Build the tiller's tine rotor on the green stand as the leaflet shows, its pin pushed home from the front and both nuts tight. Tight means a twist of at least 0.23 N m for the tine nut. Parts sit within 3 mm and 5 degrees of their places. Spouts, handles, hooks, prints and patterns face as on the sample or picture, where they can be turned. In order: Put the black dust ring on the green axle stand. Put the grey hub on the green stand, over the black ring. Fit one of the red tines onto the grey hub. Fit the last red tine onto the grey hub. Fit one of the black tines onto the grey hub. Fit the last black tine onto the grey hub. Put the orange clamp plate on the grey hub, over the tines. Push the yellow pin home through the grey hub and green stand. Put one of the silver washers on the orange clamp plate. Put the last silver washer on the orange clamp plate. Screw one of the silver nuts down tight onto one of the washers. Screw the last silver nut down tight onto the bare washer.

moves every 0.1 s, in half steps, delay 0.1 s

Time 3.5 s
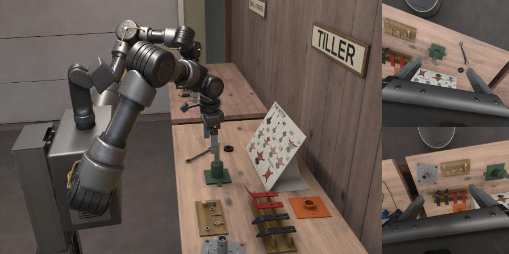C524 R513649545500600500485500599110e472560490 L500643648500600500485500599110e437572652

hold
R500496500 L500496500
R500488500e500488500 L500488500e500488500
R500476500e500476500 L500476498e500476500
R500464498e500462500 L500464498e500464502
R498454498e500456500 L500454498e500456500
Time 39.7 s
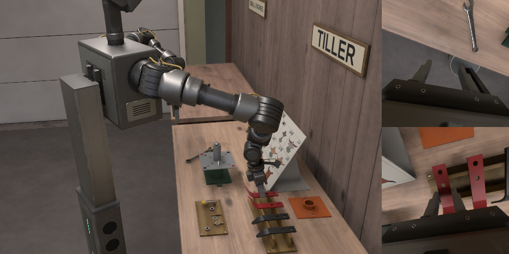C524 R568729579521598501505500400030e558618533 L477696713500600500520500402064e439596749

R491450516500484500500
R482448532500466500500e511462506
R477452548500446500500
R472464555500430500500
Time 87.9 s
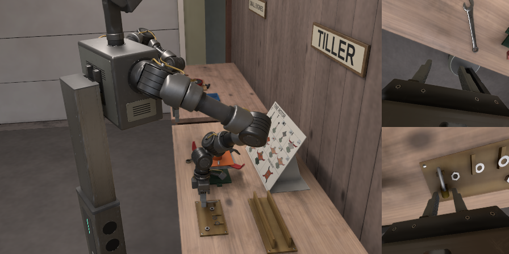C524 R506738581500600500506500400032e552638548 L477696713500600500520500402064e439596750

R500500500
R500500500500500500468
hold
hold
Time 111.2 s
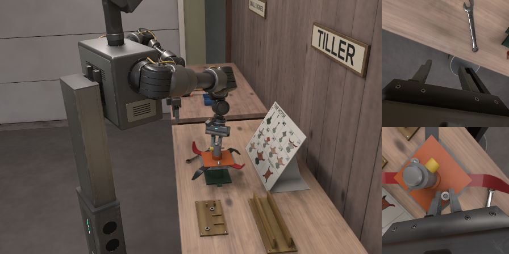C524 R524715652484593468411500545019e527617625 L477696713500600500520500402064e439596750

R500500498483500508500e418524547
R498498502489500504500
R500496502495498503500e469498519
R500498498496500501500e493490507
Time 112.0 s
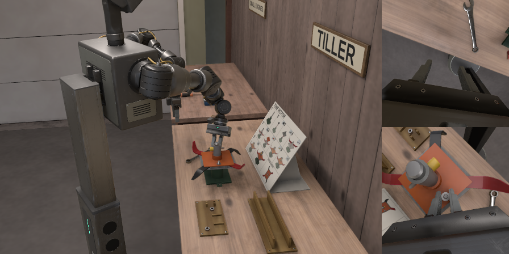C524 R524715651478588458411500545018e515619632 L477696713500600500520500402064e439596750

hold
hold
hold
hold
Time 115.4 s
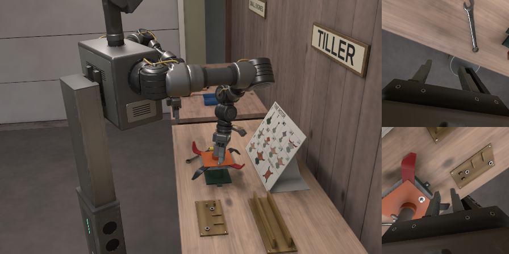C524 R527705603490598482491481402025e561600575 L477697713500600500520500402064e439597750

R475538426522398508500e511550416
R470540422522400506500e503560407
R467544421519400504500e497564405
R465554421516402501500e487580395
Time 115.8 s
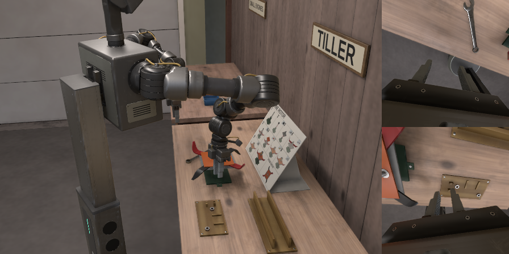C524 R522712589495599491550495414025e562608562 L477697713500600500520500402064e439597750

R466564425516406499500e474584391
R471576439514418497500
R481580455510434498500
R489570476506460499500
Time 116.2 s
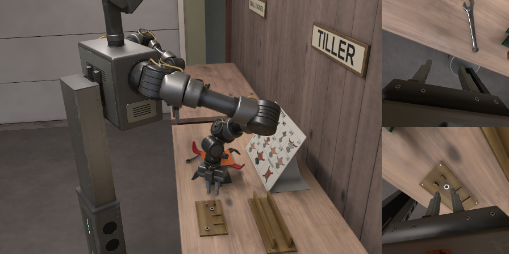C524 R515726575499600499591500459025e558624541 L477697713500600500520500402064e439597750

R496554491
R500532500502496500500
R500512502
hold
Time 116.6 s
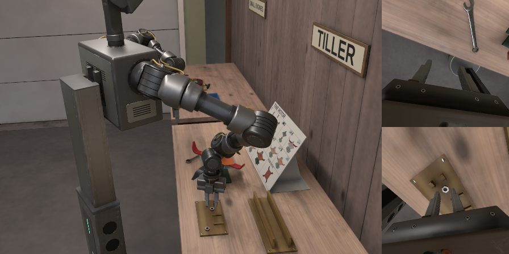C524 R515735573500600500596501470025e553631535 L477697713500600500520500402064e439597750

hold
R500512500500502500500
R500524502500504498500
R500528502
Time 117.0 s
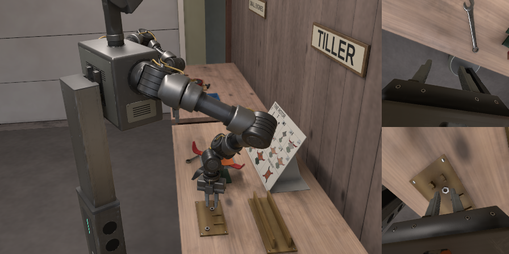C524 R514737573500600500595501470025e553632535 L477697713500600500520500402064e439597750

R500524502
R500514500
hold
hold
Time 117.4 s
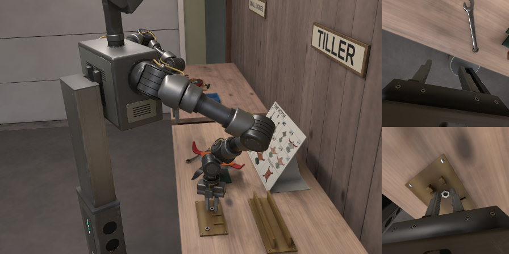C524 R515741574500600500595500469025e552635535 L477697713500600500520500402064e439597750

R500500500500500500482
hold
hold
hold
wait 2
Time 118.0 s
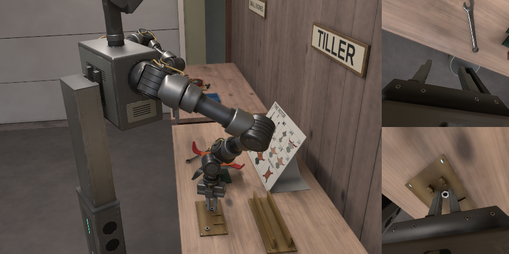C524 R515741574500600500595500469016e552635535 L477697713500600500520500402064e439597750

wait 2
R500482500
R501464506500498500500
R504450522500484500500
R508444537498468500500e525464554
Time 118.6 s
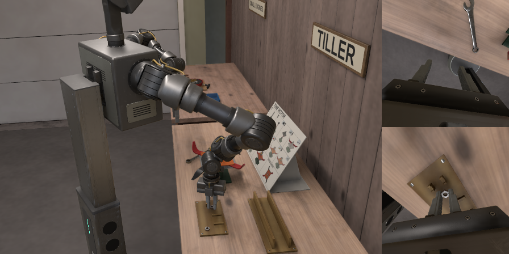C524 R515736574500600501595500470016e554632536 L477697713500600500520500402064e439597750

R511442555498448500500e527458574
R513446565498434500500e525456583
R514454567500426500500e518460578
R513458563500422500500
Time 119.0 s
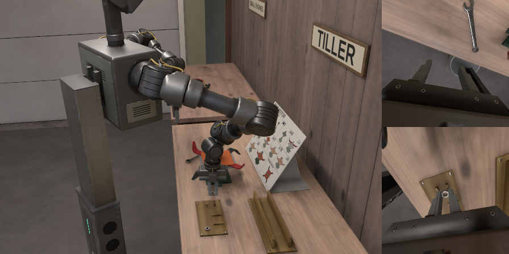C524 R517726584500600500600500502016e558625548 L477697713500600500520500402064e439597750

R512462559500422500500
R512464559500422500500
R512466559500422500500
R512466561500422500500
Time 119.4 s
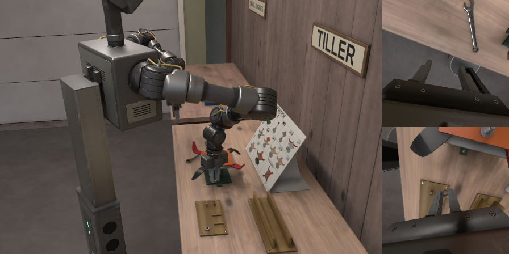C524 R520717598500600500580500560016e560616564 L477697713500600500520500402064e439597750

R513468563500422500500e498460560
R513468565500422500500
R514468569500424500500
R515472572500428500500
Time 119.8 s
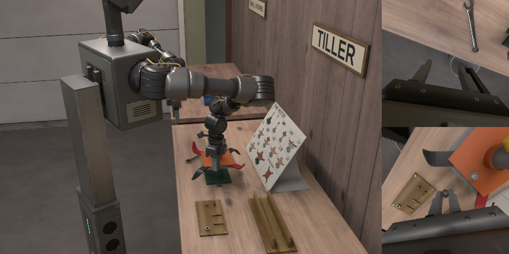C524 R523711609500600500543500590016e560610573 L477697713500600500520500402064e439597750

R515480572500438500500
R513494565500452500500
R509510543500470500500
R504524522
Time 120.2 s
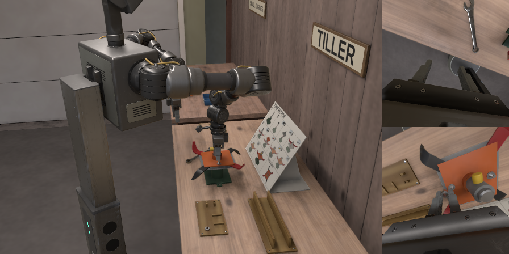C524 R526708624500600500498500600016e558605585 L477697713500600500520500402064e439597750

R501520504
R502508498502500500500
hold
hold
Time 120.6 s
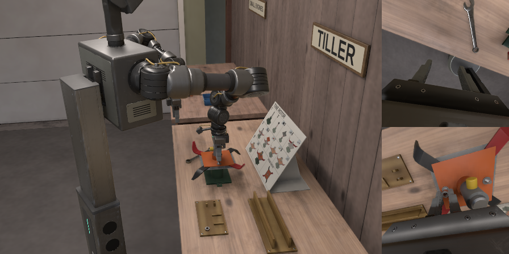C524 R526711626500600500495500600016e557607586 L477697713500600500520500402064e439597750

R498500500
hold
hold
R500500500
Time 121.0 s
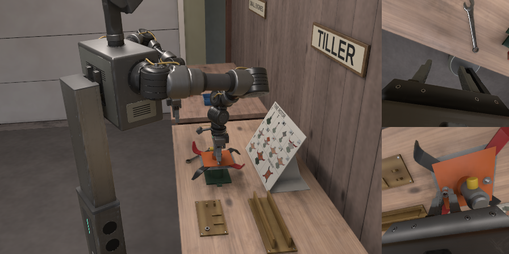C524 R526711626500600500495500600016e557607585 L477697713500600500520500402064e439597750

hold
hold
hold
R500508502500498500500
R500518502498496500500
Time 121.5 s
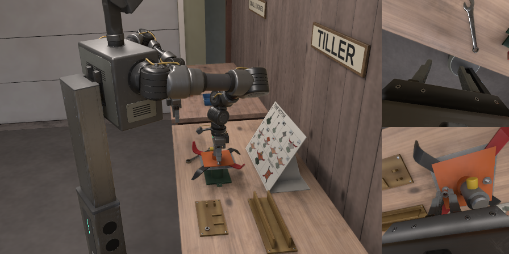C524 R526711626500600500495500600016e557607585 L477697713500600500520500402064e439597750

R500522500
R500518500500498500500
R500512500
hold
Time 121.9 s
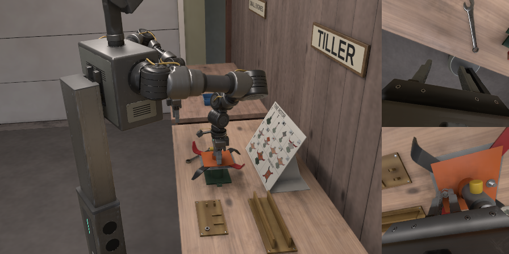C524 R527715626500600500493500600016e556610586 L477697713500600500520500402064e439597750

hold
hold
R498504500500546500500
R498504500500592500500
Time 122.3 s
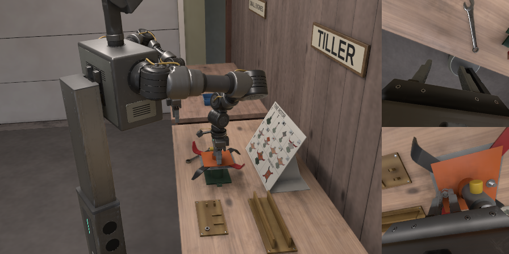C524 R527715626500600499502501600016e556610586 L477697713500600500520500402064e439597750

R498504500502618500500e501522485
R498504500502620500500
R498504500500618500500
R498504500500620500500
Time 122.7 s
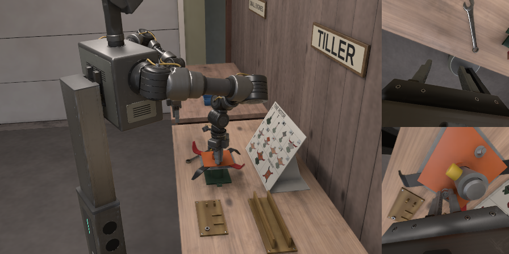C524 R527715626500600500575500566016e557615583 L477697713500600500520500402064e439597750

R498504500500620500500
R498504500500620500500
R498504500500620500500
R498504500500620500500
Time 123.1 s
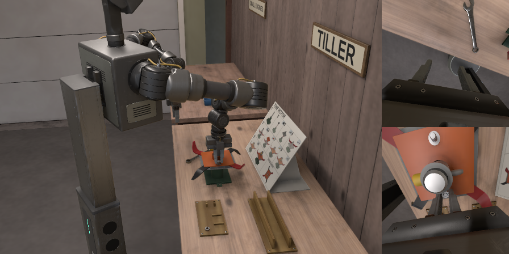C524 R527715626500600500600500500016e556618581 L477697713500600500520500402064e439597750

R498504500500620500500e497512495
R498504500500620500500e499496504
R498504500500620500500
R498504500500620500500e499500504
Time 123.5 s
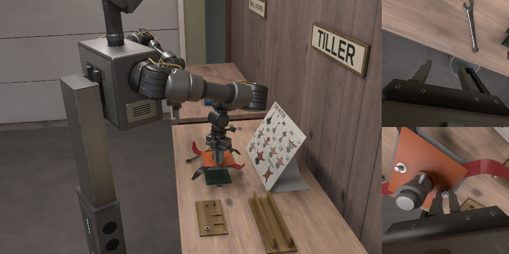C524 R527715626500600500568500426016e556620580 L477697713500600500520500402064e439597750

R498504500500620500500e499500504
R498504500500618500500
R498504500500618500500e498506500
R498504500500620500500e499498504
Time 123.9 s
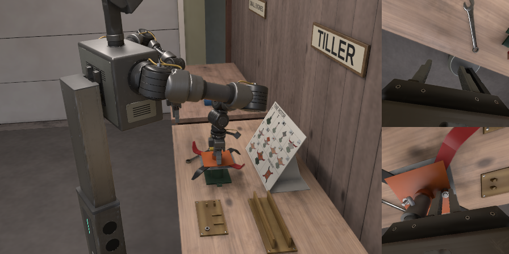C524 R527715626500600500491500400016e556621579 L477697713500600500520500402064e439597750

R498504500500620500500
R498504500500620500500e499500504
R498504500500620500500
R498504500500618500500e498508498
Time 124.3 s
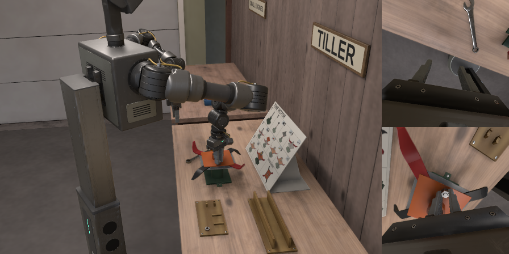C524 R527715626500600500421500439016e556621580 L477697713500600500520500402064e439597750

R498504500500618500500e498500502
R498504500500620500500e499498504
R498504500500620500500
R498504500500616500500
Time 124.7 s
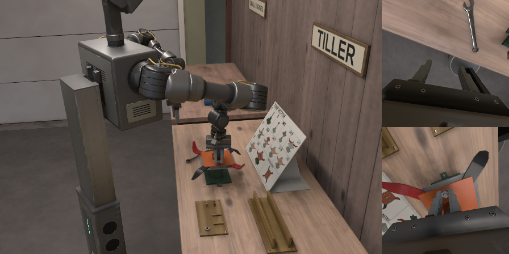C524 R527715626500600500402500518016e556620580 L477697713500600500520500402064e439597750

R498502500500596500500
R498502500500572500510
R498502500500540500508e498504500
hold
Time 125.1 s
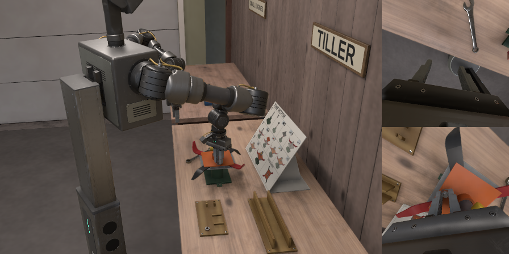C524 R527715626500600500429500571016e555624578 L477697713500600500520500402064e439597750

hold
R500500500500492500500
R500500500500454502500
R500498500500410502500
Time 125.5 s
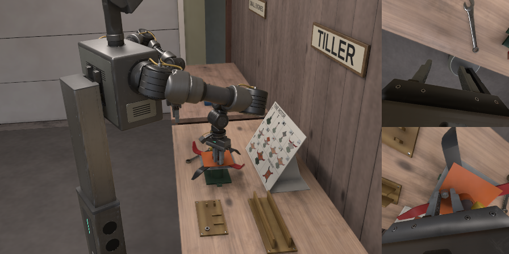C524 R526715626500600500423500564024e555624578 L477697713500600500520500402064e439597750

R502498500500386500500e504476511
R500498500500380500500
R500500500500380500500
R498500500500380500500
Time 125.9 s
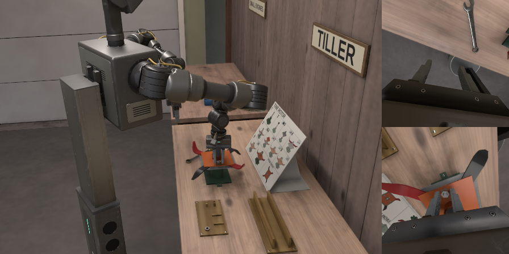C524 R526715626500600500400500499024e556620580 L477697713500600500520500402064e439597750

R500500500500380500500e503476514
R500498500500382500500
R500500498500382500500
R500500498500382500500e501478514
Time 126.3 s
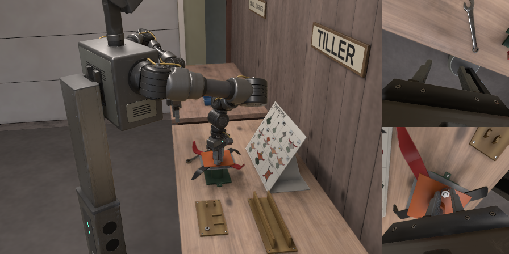C524 R526715626500600499434500425024e556616583 L477697713500600500520500402064e439597750

R500500500500380500500
R500498502500380500500
R500500500500382502500e499478515
R500500500500380502500
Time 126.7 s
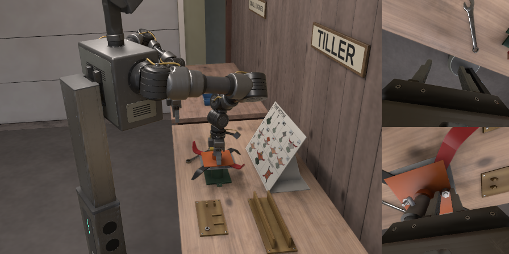C524 R526715626500600499522499403024e556610586 L477697713500600500520500402064e439597750

R500500498502382500500
R500498500502382500500
R500500500500382500500e499490506
R500500500500382500500e498500502
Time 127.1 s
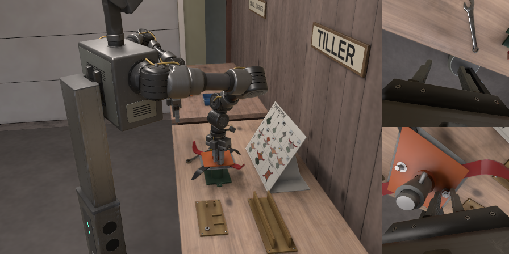C524 R526715626500600500587500451024e556607589 L477697713500600500520500402064e439597750

R500500498500382500500e501504496
R500500500500380500500
R500500500500380500500e500500500
R500498500500380500500
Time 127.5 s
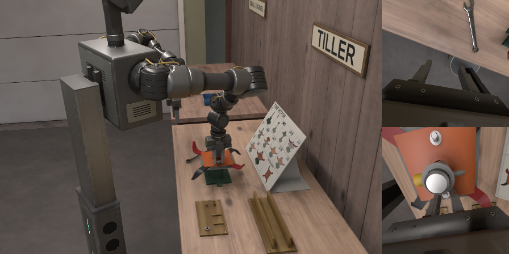C524 R526715626500600500597500522024e556607589 L477697713500600500520500402064e439597750

R500500498500382500500e502498498
R500500500500386500500e501504496
R500500500500404502500
R500500500500430500483
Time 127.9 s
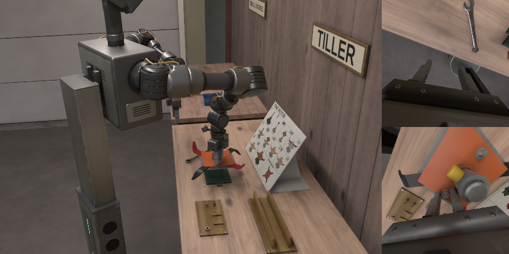C524 R526715626500600500550500586024e556607589 L477697713500600500520500402064e439597750

R500500500500462500500
hold
hold
hold
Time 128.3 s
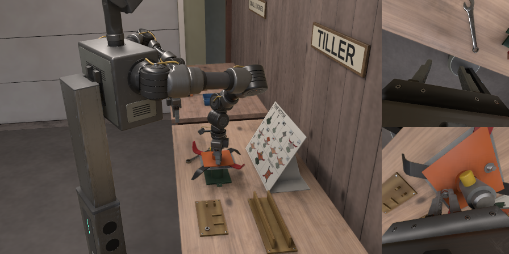C524 R526715626500600500529500596016e556606589 L477697713500600500520500402064e439597750

hold
R500500500500546500500
R500500500500592500500
R500500500500616500500
R500500500500620500500
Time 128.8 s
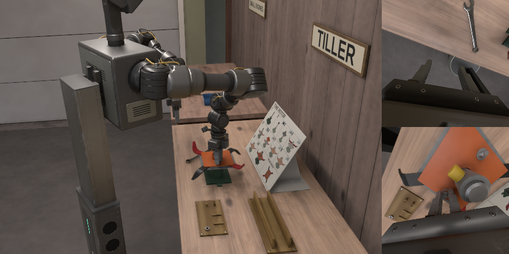C524 R526715626500600500564500577016e556608588 L477697713500600500520500402064e439597750

R500500500500620500500
R500500500500620500500
R500500500500620500500e501520485
R500500500500618500500
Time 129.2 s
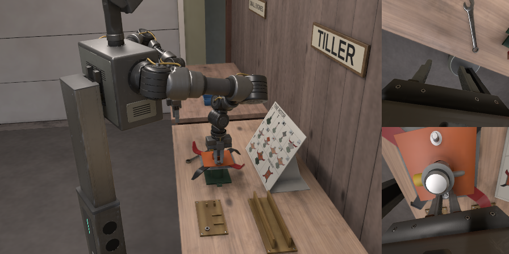C524 R527715626500600500600500492016e556614583 L477697713500600500520500402064e439597750

R500500500500618500500
R498500498500620500500
R498500498500618500500
R498500500500620500500e498514492
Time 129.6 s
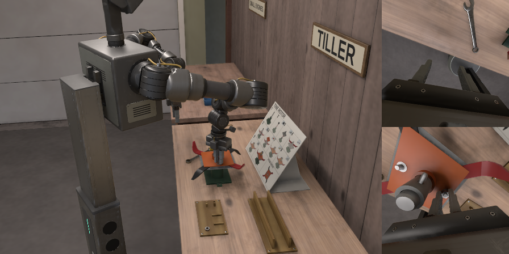C524 R527715626500600500569500428016e556618581 L477697713500600500520500402064e439597750

R498500500500618500500
R498500500500620500500e498506500
R498500500500618500500e500498502
R498500500500618500500
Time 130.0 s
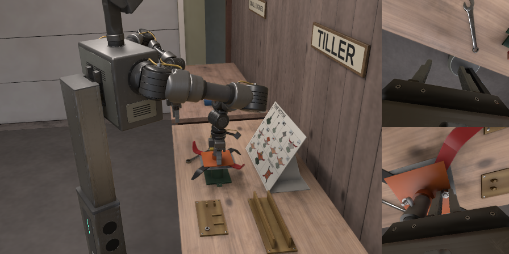C524 R527715626500600500493500400016e556621579 L477697713500600500520500402064e439597750

R498500500500620500500e499498504
R498500500500620500500
R498500502500618500500e498508498
R498500502500620500500e500498502
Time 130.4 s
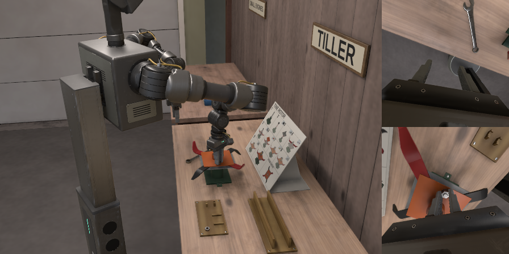C524 R527715626500600500421500439016e556621580 L477697713500600500520500402064e439597750

R498500502500620500500
R498500502500620500500e500500500
R498500502500620500500e500496502
R500500502500616500500
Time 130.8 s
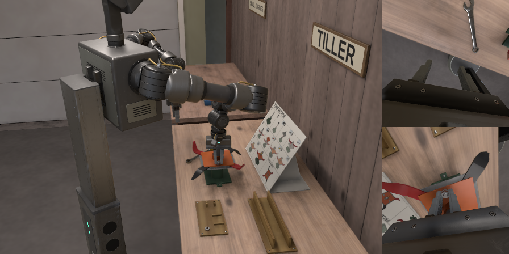C524 R526715626500600500401500517016e556621579 L477697713500600500520500402064e439597750

R500500502500596500500e499506496
R500500502500570500510
R500500502500540500508
hold
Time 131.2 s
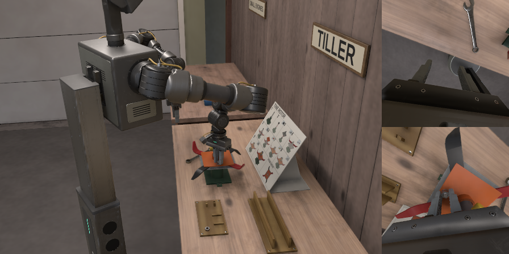C524 R526715626500600500429500571025e556622579 L477697713500600500520500402064e439597750

R500500500500502500500
R500500500500492500500
R500500498500454500500
R500500498500410500500
